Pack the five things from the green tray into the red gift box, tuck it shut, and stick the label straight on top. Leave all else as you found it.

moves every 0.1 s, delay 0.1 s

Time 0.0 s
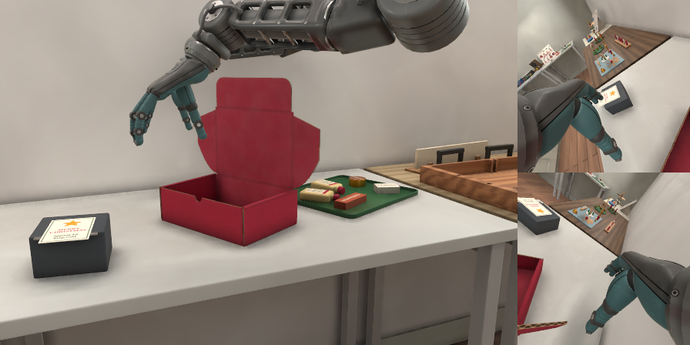C513 R436542551500600500407500462096t515488623i521606624m504606625r487607622e536478603 L456534460500600500592500538096t515512623i521394624m504394625r487393622e550484412

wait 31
R495498492501499499500t500509501i500491501m500491500r500491500 L506503502500504500500t500491501i500509501m500509500r500510500
R492496482501497498500t500512501i500488501m500488500r500488500 L513507505500510500500t500489501i500512501m500512500r500512500
R494491469502495497500t500514501i500487500m500488500r500489500 L523513508500517500500t500486501i500513500m500512500r500512500
R504486460502493496500t500512500i500489500m500488500r500488500 L530517511500522500500t500488500i500511500m500512500r500512500
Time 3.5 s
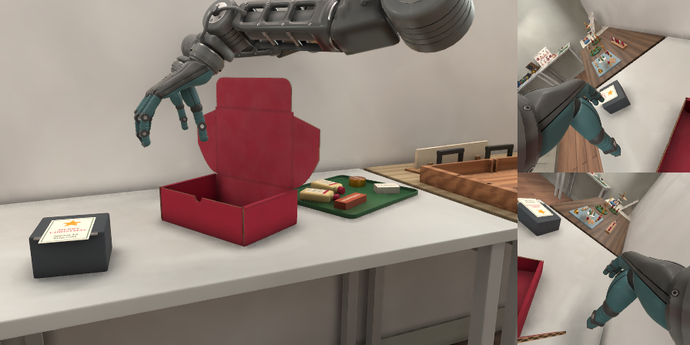C513 R434541547502600501408502461087t515496624i521597626m504598625r487599622e533479602 L458536461500600500595500532087t515504624i521403626m504402625r488402622e552484410

R518481457503493495500t500512500i500488500m500488500r500488500 L536520513500525500500t500488500i500512500m500512500r500512500
R530480459503493495500t500512500i500488500m500488500r500488500 L537521513500527500500t500488500i500512500m500512500r500512500
R536480462503493495500t500511500i500489500m500488500r500488500 L537521514500528500500t500488500i500512500m500512500r500512500e514490476
R537479462502492495500t500504500i500498500m500499500r500494500 L537521514500528500500t500490500i500510500m500512500r500511500e510489478
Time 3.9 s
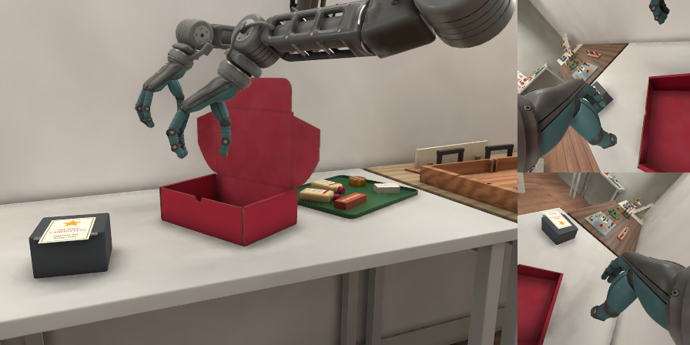C513 R441534531507600506413509452057t515511624i521581625m504583625r488584622e528482597 L472543466500600500600500499057t515489625i521418625m504417625r488417622e560483402

R536478462502492495500t501516498i500491499m500496499r500495500 L537521514500527500500t500492500i500505500m500505500r500505500e507490481
R536479462503493495500t500503500i500497500m500496500 L537521514501527500500t500498500i500503500m500504500r500504500
R536479462503493495500t500506499i500495499m500496499 L535520513501526500500t500501500i500501500m500501500
R536479463503493495500t499495500i500502500m500498500 L532518511500524500500t500495499i500505499m500503499
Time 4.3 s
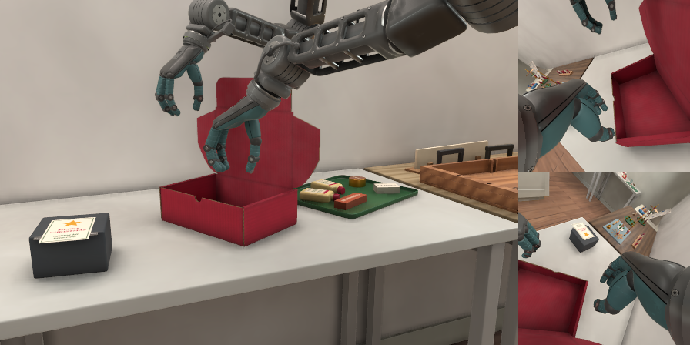C513 R456526516513599510419517444036t516524624i521572625m504577625r488576622e528485593 L487552472500600500592500460037t515479625i521428625m504427625r488426622e564479394

R534480465502493496500t500497500 L525514509500519499500t500499500i500501500m500501500
R532482467502494496500 L517509507500513499500t500493499i500503500m500502500
R525486474502495496500 L507504503t500501500i500498500m500500501
R517490482 L503502501500502500500
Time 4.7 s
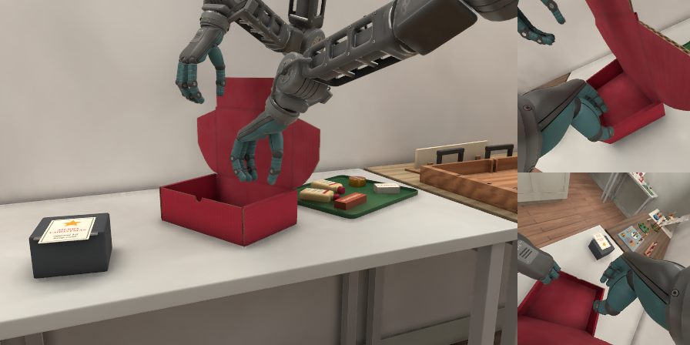C513 R471517502517597516426523437040t515520624i521574625m504575625r488575622e526489584 L498558476500600500577500436032t515477624i521430625m504429625r488428622e563476391

R508495491500498499500 Li500498500m500499500
R503498497500499499500
hold
hold
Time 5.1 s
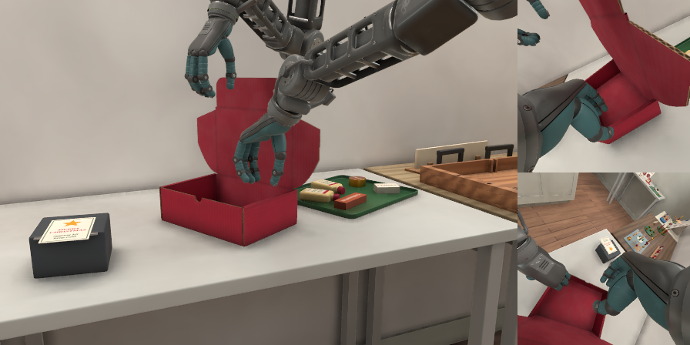C513 R476514497519597517428526435040t515520624i521574625m504575625r488575622e525490580 L498558477500600500576500435034t515478624i521429625m504429625r488428622e563476390

L499507500
L498515501
L498521501
L498523501
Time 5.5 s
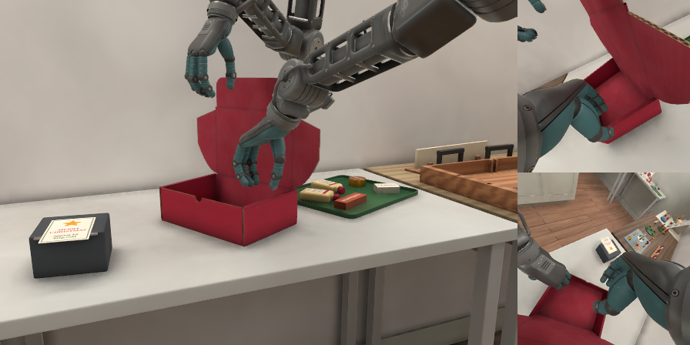C513 R476514497519597517428526435040t515520624i521574625m504575625r488575622e525490579 L498561476500600500576500435034t515478624i521429625m504428625r488428622e562477392

L499523500
L499521501
L500518500
L500515499
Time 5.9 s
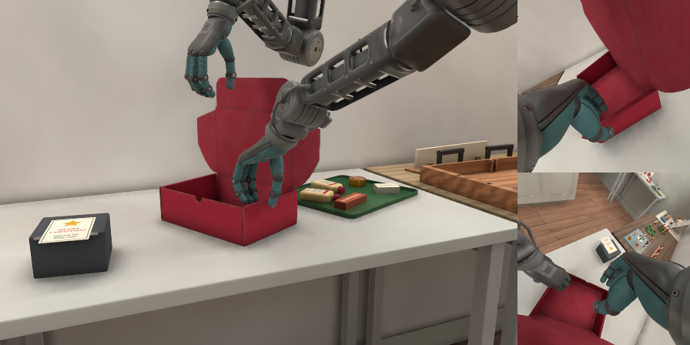C513 R476515497519597517428526435040t515520624i521574625m504575625r488575622e525490580 L497570477500600500576500435034t515478624i521429625m504428625r488428622e562480396

L500509500
hold
hold
Lt500496500i500504500m500505500r500505500
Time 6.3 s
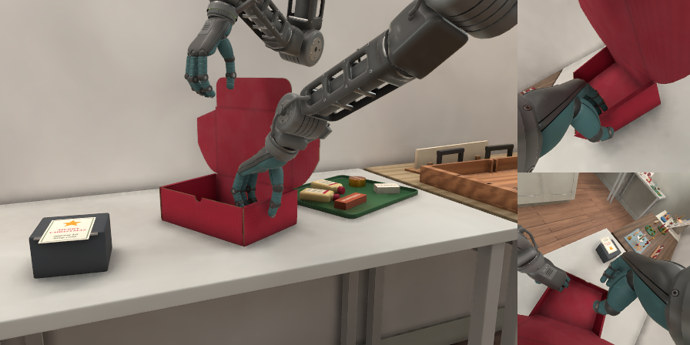C513 R476515497519597517428526435040t515520624i521574625m504575625r488575622e525490580 L497575477500600500576500435034t515478624i521429625m504428625r488428622e562481398

hold
Lt500496500i500504500m500505500r500505500
Lt500496500i500504500m500505500r500505500
Li500504500m500505500r500505500
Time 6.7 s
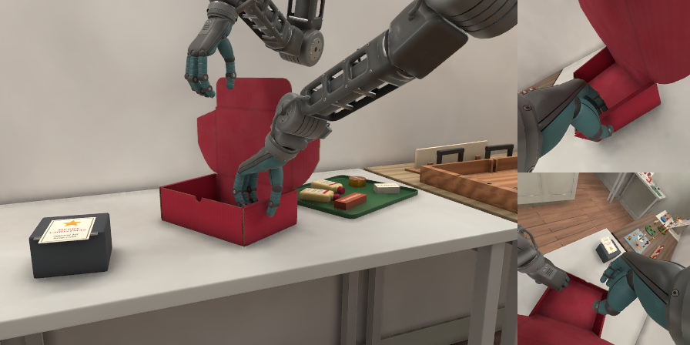C513 R476515497519597517428526435040t515520624i521574625m504575625r488575622e525490580 L497574477500600500576500435025t515474624i521433625m504434625r488434622e562481398

Lt500497500i500504500m500505500r500505500
Lt500496500i500504500m500505500r500505500
Li500504500m500505500r500505500
Lt500496500i500504500m500506500r500505500
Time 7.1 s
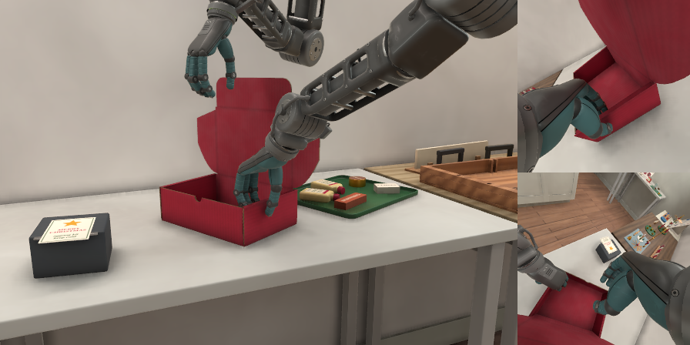C513 R476515497519597517428526435040t515520624i521574625m504575625r488575622e525490580 L497574477500600500576500435015t515469624i521438625m504440626r488440622e562481398

Lt500496500i500504500m500506500r500505500
Lt500496500i500505500m500506500r500506500
Lt500501500i500505500m500501499
Li500505500r500501499
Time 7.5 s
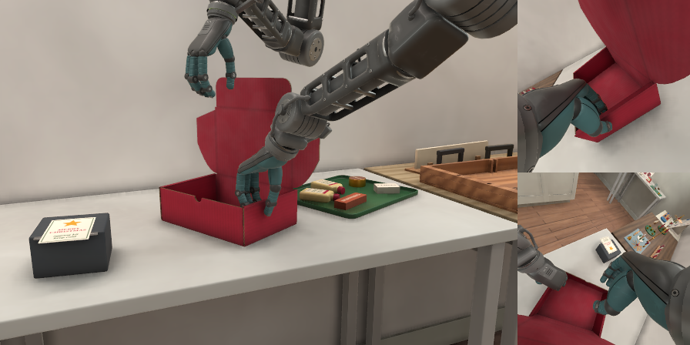C513 R476515497519597517428526435040t515520624i521574625m504575625r488575622e525490580 L497574477500600500576500435008t515468625i521444625m504446626r487446622e562481398

Li500505500
Lt500489497i500503498m500504499r500502499
Lt501479494i499508496m500507498
Lt502473490i499511494m500508497r501503499
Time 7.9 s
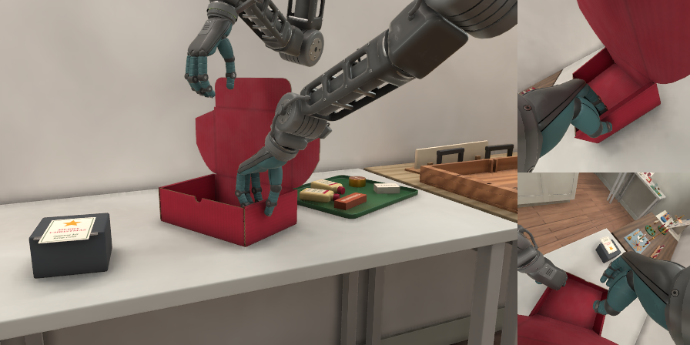C513 R476515497519597517428526435040t515520624i521574625m504575625r488575622e525490580 L497574477500600500576500435006t515468624i521446625m504447625r487447621e562481398

Li499512495r501504498
Lm501509496
Lt502476491i499513494
Lr500503499
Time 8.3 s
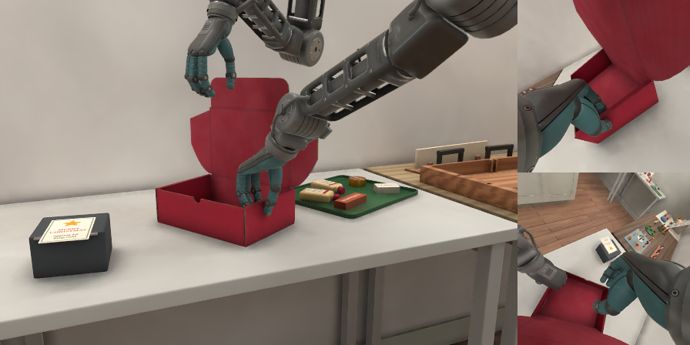C513 R476515497519597517428526435040t515520624i521574625m504575625r488575622e525490580 L497575477500600500576500435004t516466624i521446625m503447625r488448621e562481398

L501500499500499500500
L505500496500496500500
L511500493500493500500
L518500489500488500500
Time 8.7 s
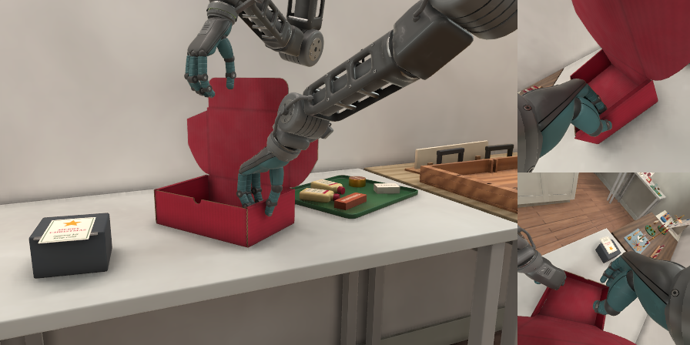C513 R475514497519597517428526435040t515520624i521574625m504575625r488575622e525490580 L499574476500600500578500438004t516466624i520446625m504447625r487448621e563481398

L522500486500485500500e538503500
L524500485500483500500
L523500485500483500500
L523501486500483500500
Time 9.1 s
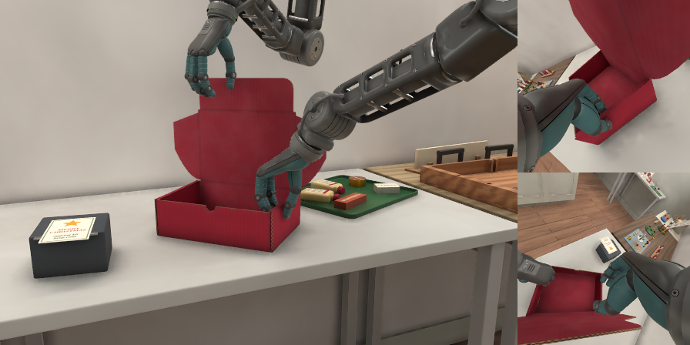C513 R476514497519597517428526435040t515520624i521574625m504575625r488575622e525490580 L507574470500600500590500455004t516465624i520446625m504447625r487448621e578482398

L522500486500483500500
L521500486500482500500
L519500488500483501500
L515501491500486500500
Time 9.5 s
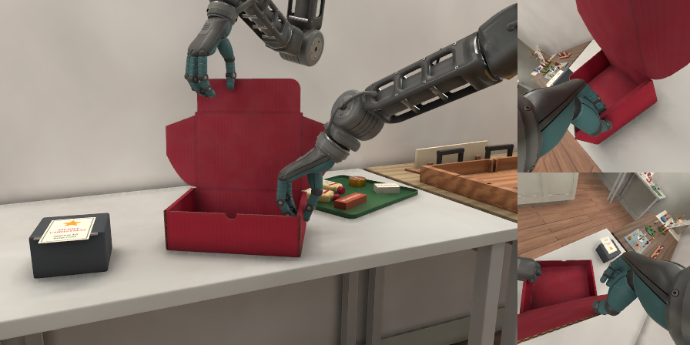C513 R476515497520597517428526435040t516520624i521574625m504575625r488575622e525490580 L517574465500600500598500479004t516466624i520446625m504447625r487448621e594482401

L511500493500490500500t500482493i500510496m501507496
Rt499499500 Lt500494498i500503499m500502499r500501500
Rt499499501 Lt500501500i500499500m500499500r500499500
Rt498498501 L500501500500499500500t500503500i499497500m500497500r500497500
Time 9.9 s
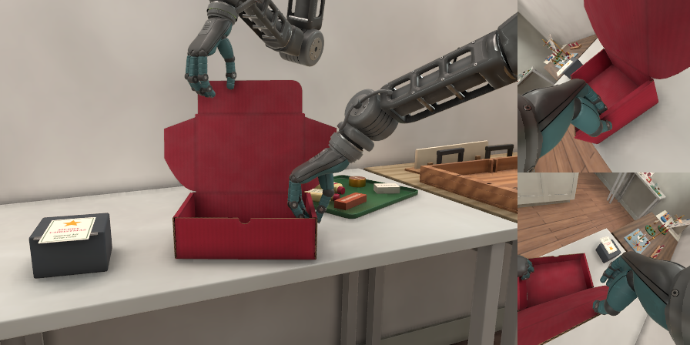C513 R476515497520597517428526435040t516520624i521574625m504575625r488575622e525490580 L520574463500600500599500490005t516467624i521446625m504447625r487448622e601481404

Lt500504500i500495500m500495500r500495500
Lt500511499i500487500m500483500r500486500
Rt500500499 Lt500507500m500487500
Rt501501499 Lt499503500r500490500
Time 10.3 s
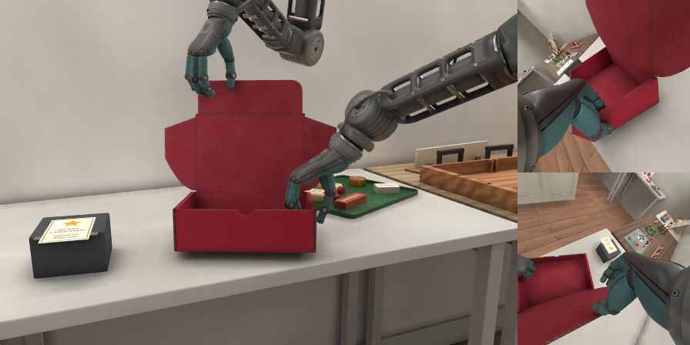C513 R476515497519597517428526435041t514518625i521574625m504575625r488575622e525490580 L520575462500600500600500491024t516474624i521436625m504435626r487438621e601482404

hold
hold
Lt500499500m500501500
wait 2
R500500495
R499500490
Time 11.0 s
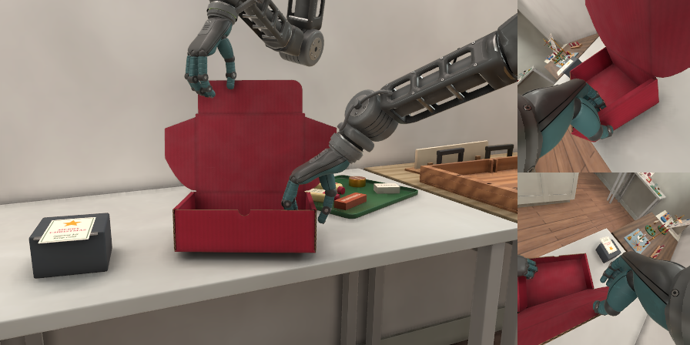C513 R476515497519597517428526435040t515519624i521574625m504575625r488575622e525490580 L520574463500600500600500491028t515475624i521432625m504432625r487431622e601482404

R499500486
R499500486
R500500487
R499500486
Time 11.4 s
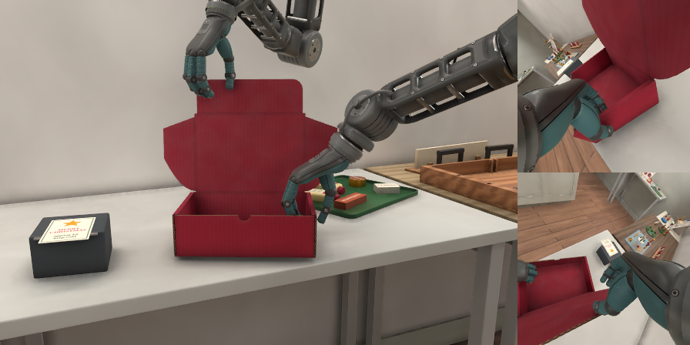C513 R475515492519597517428526435040t515519624i521574625m504575625r488575622e523491575 L520574463500600500600500491028t515475624i521432625m504432625r487431622e601482404

R499500486
R499498487
R500493488
R499488489
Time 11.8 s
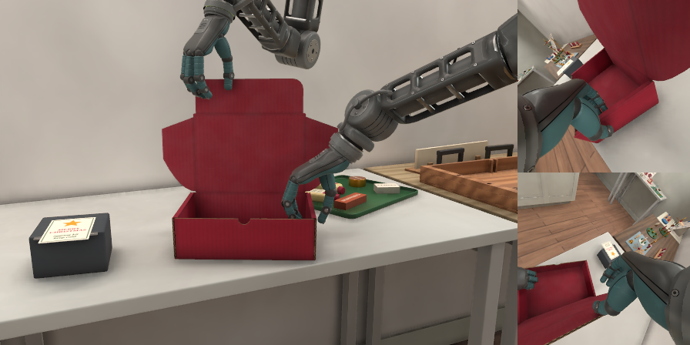C513 R475514487519597517428526435040t515519624i521574625m504575625r488575622e522492570 L520574463500600500600500491028t515475624i521432625m504432625r487431621e601482404

R499479490
R499472492e483500487
R500473494e477497492
R499479496e481497494
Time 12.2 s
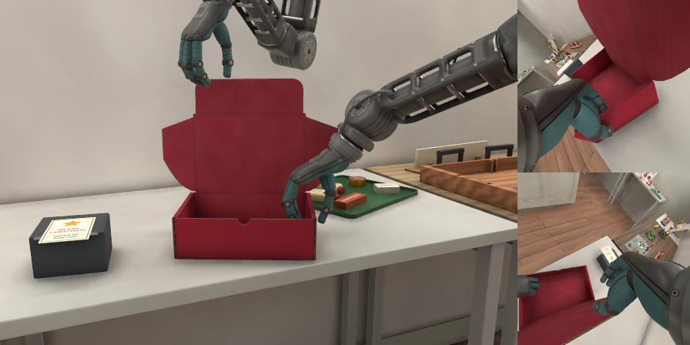C513 R475507483519597517428526435040t515519624i521574625m504575625r488575622e517493564 L521575463500600500600500491028t515475624i521432625m504432625r487431622e601482404

R500489498e490498496
Re497500498
hold
R500500500
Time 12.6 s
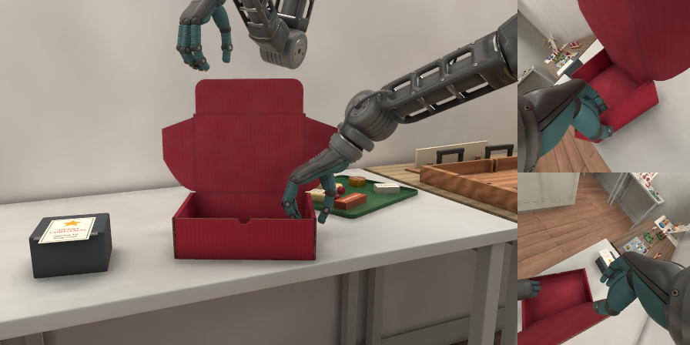C513 R475501482519597517428526435040t515519624i521574625m504575625r488575622e512492562 L520575463500600500600500491028t515475624i521432625m504432625r487431621e601482404

R500499500 L500499499
R500495500e500495500 L500495499e498495498
R500488500e501488500 L500488500e498487498
R500480500e500481499 L500480500e499480499
R500474500e499478498 L500474500e501477498
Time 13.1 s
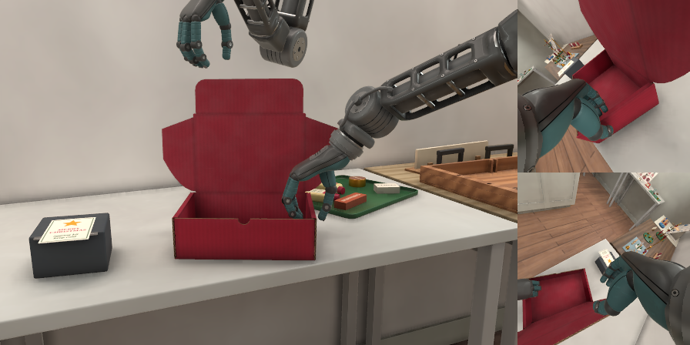C513 R475498482519597517428526435040t515519624i521574625m504575625r488575622e512490562 L521572463500600500600500491028t515475624i521432625m504432625r487431622e601479403

R500473500e498477498 L500473500e501477498
R500475500e499478499 L499475500e500477499
R500478500e500478500 L500479500e500478500
R500479500e500478500 L500480500e500478501
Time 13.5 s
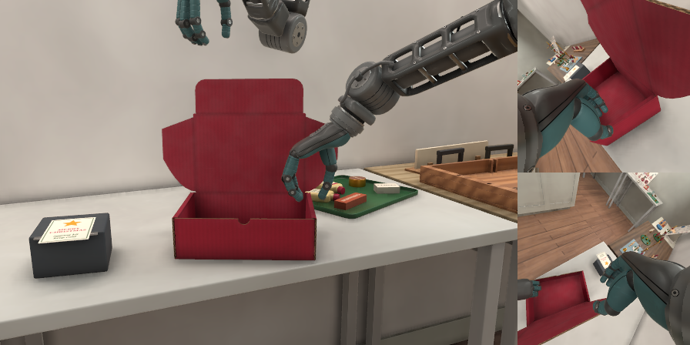C513 R475488482519597517428526435040t515519624i521574625m504575625r488575622e512481561 L520561463500600500600500491028t515475624i521432625m504432625r487431621e601470403

R500480500e500478501 L500480500e500479501
R500484500e502479503 L500483500e499480502
R500492500e503485503 L500491500e499487502
R500498500
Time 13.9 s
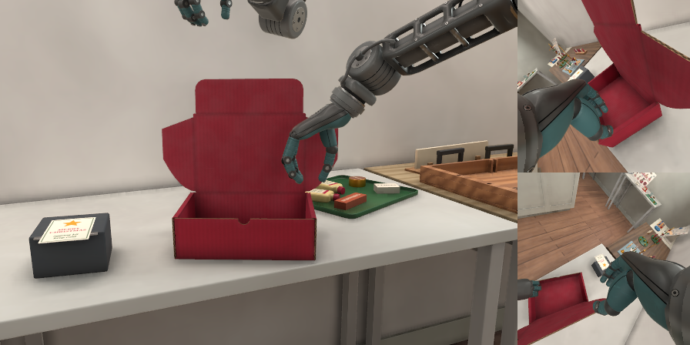C513 R475480482519597517428526435040t515519624i521574625m504575625r488575622e512472562 L520553463500600500600500491028t515475624i521432625m504432625r487431621e601461403

hold
hold
hold
L497491497500500499500t500504500i500496500m500496500r500496500
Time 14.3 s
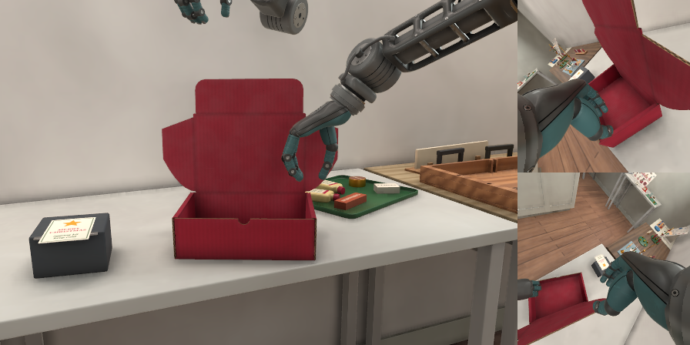C513 R475479482519597517428526435040t515519624i521574625m504575625r488575622e512470562 L520553463500600500600500491028t515475624i521432625m504432625r487431621e601460404

L493481494500499498500t500516500i500484500m500484500r500484500
L486467489499498496500t500523500i500477500m500478500r501482501
L482458487499497494500m500481500r501484500
L479451485500497494500r500490500
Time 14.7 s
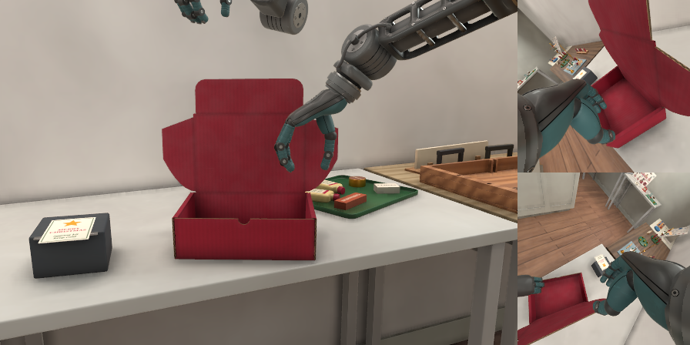C513 R475479482519597517428526435040t515519624i521574625m504575625r488575622e512470562 L518546460503600500600497492056t515489625i521417625m504417626r487417622e599458400

L479449484500497494500r500494499e483490478
L480449484500497493500
L479448484499497493500
L479448484500497493500
